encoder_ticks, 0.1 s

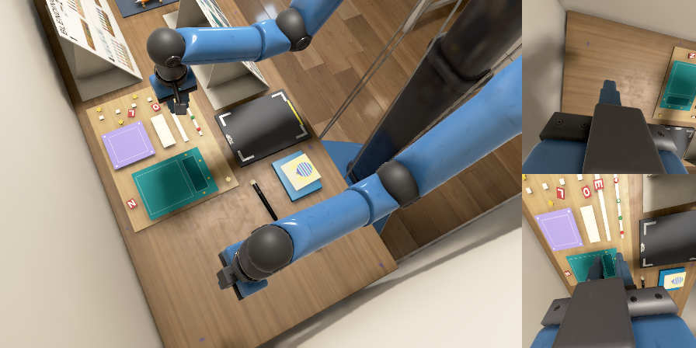R joints -2 27 86 -4 -113 89, 583 -217 192, 0 -7 -100, -100 -1 0, 25. L joints 3 26 86 3 -92 -2, 656 230 195, 35 -4 -94, 0 -100 4, 0. Torso joints 786. Base. Camera 686 328 1022, -23 -32 -92, -89 45 6
2031,2354,3028,1998,763,3066,25,2076,2345,3024,2082,1004,2029,0,786,0,0,2048

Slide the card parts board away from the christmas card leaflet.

2030,2358,3036,1997,751,3065,25,2077,2348,3032,2082,992,2029,0,764,0,0,2048
